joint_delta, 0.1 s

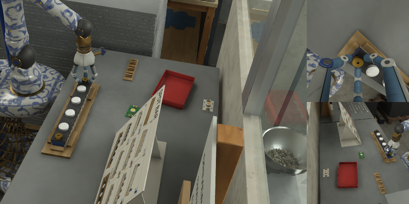R joints 12 -8 3 129 0 59 74, 345 -44 72, 1 0 -100, 13 -99 0, 33, tips 0 -24 146, 21 12 146, -21 12 146. Torso joints 408. Base. Camera 653 -1353 1110, 0 76 -65, 99 8 10

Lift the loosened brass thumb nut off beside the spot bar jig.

R499500499500500500487491t500505500i496498500m504498500 B500500500
